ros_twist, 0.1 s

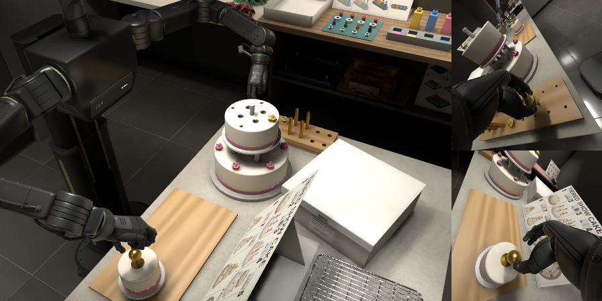R 500 -382 1058, 0 0 -100, 61 79 -1, 44, tips 13 11 104, 20 67 105, 5 68 105, -8 34 56, -18 32 50. L 450 341 1007, 0 0 -100, -26 97 0, 19, tips 13 -23 104, 20 -55 106, 5 -56 105, -8 -34 49, -18 -33 44. Base. Camera 949 -733 1811, -37 64 -67, 88 48 -2

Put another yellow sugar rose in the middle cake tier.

right_twist: {linear: {x: 0.000, y: 0.000, z: 0.000}, angular: {x: 0.00, y: 0.00, z: 0.00}}
right_gripper: {position: 0.044}
right_thumb: {thumb_x: 0.000, thumb_y: 0.000, thumb_z: 0.000}
right_index: {index_x: 0.000, index_y: 0.000, index_z: 0.000}
right_middle: {middle_x: 0.000, middle_y: 0.000, middle_z: 0.000}
right_ring: {ring_x: 0.000, ring_y: 0.000, ring_z: 0.000}
right_little: {little_x: 0.000, little_y: 0.000, little_z: 0.000}
left_twist: {linear: {x: 0.048, y: -0.146, z: 0.190}, angular: {x: 0.02, y: 0.00, z: 0.16}}
left_gripper: {position: 0.005}
left_thumb: {thumb_x: 0.000, thumb_y: -0.020, thumb_z: -0.010}
left_index: {index_x: -0.001, index_y: 0.015, index_z: -0.014}
left_middle: {middle_x: 0.001, middle_y: 0.014, middle_z: -0.018}
left_ring: {ring_x: 0.000, ring_y: 0.000, ring_z: 0.000}
left_little: {little_x: 0.000, little_y: 0.000, little_z: 0.000}
cmd_vel: {linear: {x: 0.000, y: 0.000}, angular: {z: 0.00}}
